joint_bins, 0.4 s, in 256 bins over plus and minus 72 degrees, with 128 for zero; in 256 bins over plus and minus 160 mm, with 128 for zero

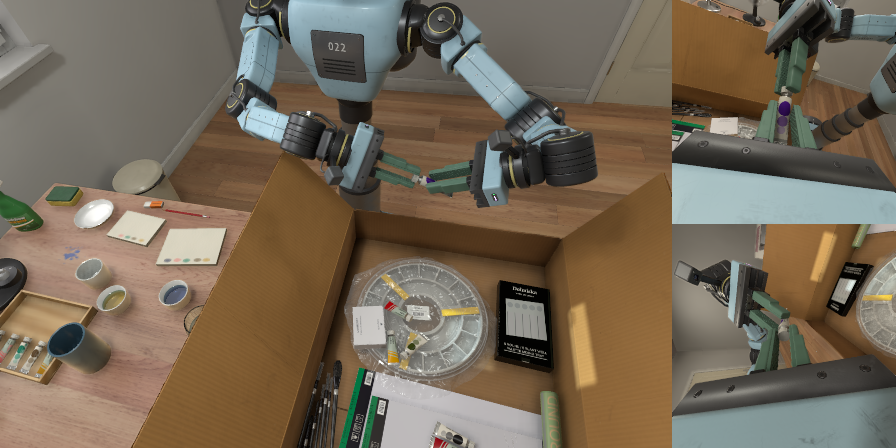R joints 74 -13 -55 56 -80 55 18, 472 278 402, -11 94 -33, 46 -24 -85, 16. L joints 53 52 -17 77 -60 102 -55, 468 324 397, 2 -89 -45, -99 -7 9, 20. Torso joints 295. Camera 990 373 906, -57 -28 -77, -35 93 -8

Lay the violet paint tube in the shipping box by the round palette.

126 127 131 128 125 130 37 32 128 128 128 128 128 128 128 40 128
